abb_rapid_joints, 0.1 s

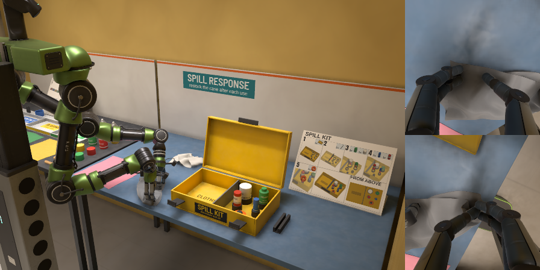R joints 31 -23 127 33 -81 124, 342 -307 862, 0 0 -100, -89 -45 0, 0, tips 0 3 142, 12 13 146, -12 16 145. L joints -44 46 34 37 -91 73, 479 -245 840, 2 2 -100, -85 -53 -3, 34, tips 0 26 145, 12 -25 147, -12 -25 147. Torso joints 657. Base. Camera -720 -1280 1736, 78 51 -38, 54 -84 -1
T_ROB_R: MoveAbsJ [30.7,-23.2,127.3,33.4,-81.3,124.1], vmax, fine, tool0;
T_ROB_R: g_MoveTo 0.0;
T_ROB_R: Set_thumb [0.0,3.2,142.2];
T_ROB_R: Set_index [11.5,13.3,145.8];
T_ROB_R: Set_middle [-11.5,15.6,145.3];
T_ROB_L: MoveAbsJ [-43.7,45.6,34.2,36.7,-90.8,72.7], vmax, fine, tool0;
T_ROB_L: g_MoveTo 33.7;
T_ROB_L: Set_thumb [0.0,26.0,145.3];
T_ROB_L: Set_index [11.5,-24.8,146.5];
T_ROB_L: Set_middle [-11.5,-24.8,146.7];
Set_torso [657.1];
Set_base [0.0,0.0,0.0];

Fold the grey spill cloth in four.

T_ROB_R: MoveAbsJ [30.7,-23.1,127.2,33.3,-81.3,124.1], vmax, fine, tool0;
T_ROB_R: g_MoveTo 0.1;
T_ROB_R: Set_thumb [0.0,16.3,133.9];
T_ROB_R: Set_index [11.5,-1.1,139.8];
T_ROB_R: Set_middle [-11.5,3.9,141.1];
T_ROB_L: MoveAbsJ [-43.7,46.2,32.0,36.7,-89.5,71.7], vmax, fine, tool0;
T_ROB_L: g_MoveTo 33.8;
T_ROB_L: Set_thumb [0.0,26.2,145.3];
T_ROB_L: Set_index [11.5,-24.9,146.5];
T_ROB_L: Set_middle [-11.5,-24.7,146.6];
